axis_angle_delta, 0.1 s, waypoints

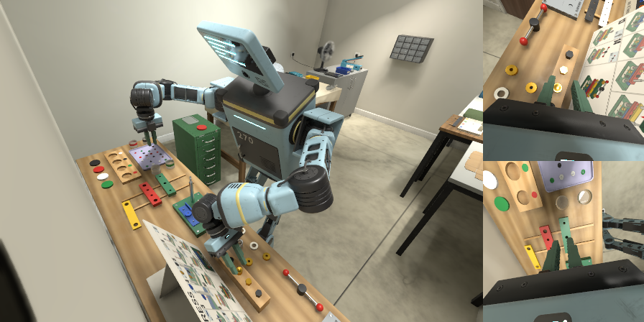R 416 -342 221, -1 -1 -100, -99 10 1, 15. L 503 290 88, -3 65 -76, 100 5 1, 32. Base. Camera 804 539 761, -62 -54 -58, -68 73 5

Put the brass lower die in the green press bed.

right position: 0.0 0.0 0.0
left position: -0.8 -0.3 -2.8; rotation: 0.13 0.31 0.94 0.8
base: 0.0 0.0 0.0
